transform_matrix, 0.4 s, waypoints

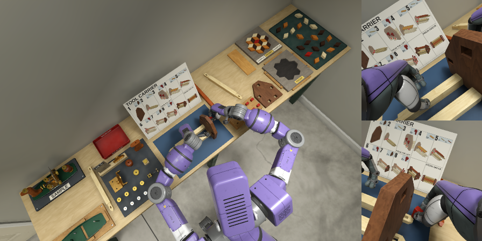R 576 -294 77, 4 32 -95, 100 -2 3, 0, tips 21 38 124, 16 60 125, 7 45 62, -10 43 56. L 578 -127 81, -4 -9 -100, -99 11 3, 30, tips 15 -24 124, 24 -69 125, 6 -70 125, -10 -40 67. Base. Camera 224 85 1349, 33 -16 -93, -60 -80 -8
right matrix: 0.008 0.999 0.040 0.576 0.947 -0.021 0.322 -0.294 0.322 0.035 -0.946 0.077; gripper: 0.000; thumb: 0.021 0.038 0.124; index: 0.016 0.060 0.125; middle: 0.007 0.045 0.062; ring: -0.010 0.043 0.056
left matrix: -0.107 -0.993 -0.040 0.578 -0.990 0.110 -0.090 -0.127 0.094 0.030 -0.995 0.081; gripper: 0.030; thumb: 0.015 -0.024 0.124; index: 0.024 -0.069 0.125; middle: 0.006 -0.070 0.125; ring: -0.010 -0.040 0.067
base: 0.000 0.000 0.000

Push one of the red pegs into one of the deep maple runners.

right matrix: 0.010 0.999 0.042 0.577 0.945 -0.024 0.325 -0.285 0.326 0.036 -0.945 0.073; thumb: 0.021 0.069 0.109; index: 0.022 0.030 0.110; middle: 0.006 0.045 0.062; ring: -0.010 0.044 0.056
left matrix: -0.107 -0.993 -0.039 0.577 -0.990 0.111 -0.090 -0.127 0.094 0.029 -0.995 0.081
